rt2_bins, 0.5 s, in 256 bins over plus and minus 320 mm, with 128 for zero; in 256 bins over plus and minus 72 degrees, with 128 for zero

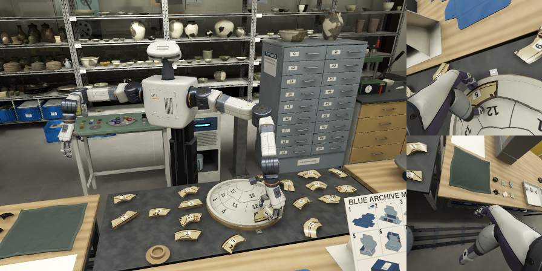R 449 -370 206, -34 0 -94, 94 0 -34, 96, tips 15 -12 123, 23 106 124, 6 106 125, -10 40 66, -21 39 60. L 459 642 56, -28 -34 -90, -51 -74 43, 51, tips 15 -14 124, 24 -79 125, 7 -79 125, -10 -42 57, -22 -41 52. Base. Camera 1478 727 849, -86 -31 -40, -34 94 -2

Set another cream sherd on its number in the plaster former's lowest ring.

0 128 128 128 128 128 128 0 128 128 128 128 128 128 128 128 128 128 128 128 128 128 128 135 131 138 130 128 128 121 128 128 128 128 128 128 128 128 128 128 129 130 128 129 130 128 128 128
